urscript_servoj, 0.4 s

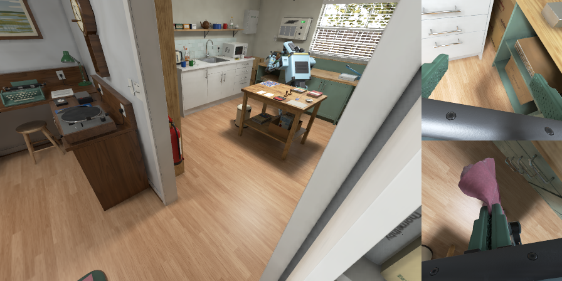R joints 150 4 -89 64 -75 106 -119, 563 -14 1031, 7 -11 -99, 0 -99 11, 3. L joints 89 18 -20 112 12 -105 27, 654 235 989, 83 8 -56, 9 -100 0, 108. Torso joints 282. Base. Camera -2928 1968 1604, 81 -14 -57, -15 -99 3
servoj([2.6115, 0.0634, -1.5526, 1.1112, -1.3150, 1.8560, -2.0803]) # right
rq_move(248) # right
servoj([1.5477, 0.3080, -0.3562, 1.9510, 0.2094, -1.8305, 0.4770]) # left
rq_move(4) # left
set_torso([0.282])
set_base([0.000, 0.000, 0.0000])

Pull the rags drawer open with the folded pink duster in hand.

servoj([2.6118, 0.0641, -1.5527, 1.1121, -1.3145, 1.8570, -2.0785]) # right
rq_move(255) # right
servoj([1.5478, 0.3076, -0.3567, 1.9520, 0.2090, -1.8309, 0.4773]) # left
set_base([0.037, 0.044, -0.2283])
